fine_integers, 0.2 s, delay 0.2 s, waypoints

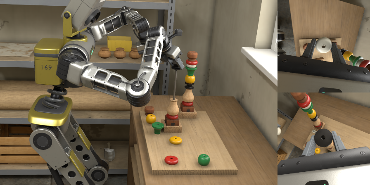R 483 -14 336, 48 46 -75, 69 -73 0, 45. L 395 216 270, 34 24 -91, 94 -7 34, 44. Base. Camera 311 -1813 921, 1 93 -37, 100 1 5
48268,-1375,33587,-25179,-10035,-9608,4459,39462,21598,26988,21546,20910,6535,4442,0,0,0

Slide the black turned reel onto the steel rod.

48312,-1453,32310,-25068,-10071,-9682,3480,39455,21603,26990,21543,20912,6533,3451,0,-1,-5
